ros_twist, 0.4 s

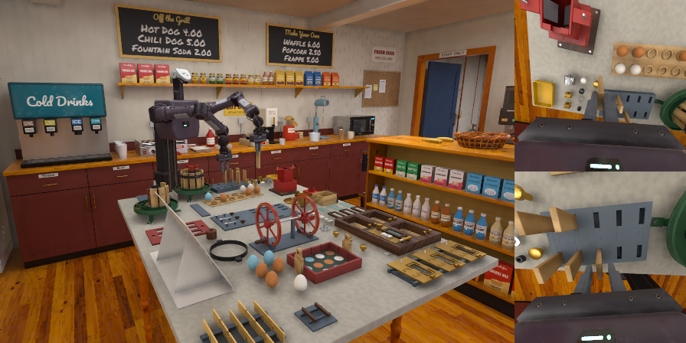R 349 119 128, 0 0 -100, -38 -93 0, 29. L 597 179 269, 0 0 -100, -39 -92 1, 10. Base. Camera 1692 -1689 621, -50 84 -22, 86 51 -1

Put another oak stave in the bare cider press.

right_twist: {linear: {x: 0.001, y: 0.001, z: -0.021}, angular: {x: 0.00, y: 0.00, z: -0.01}}
right_gripper: {position: 0.029}
left_twist: {linear: {x: 0.000, y: 0.000, z: 0.000}, angular: {x: 0.00, y: 0.00, z: 0.00}}
left_gripper: {position: 0.000}
cmd_vel: {linear: {x: 0.000, y: 0.000}, angular: {z: 0.000}}
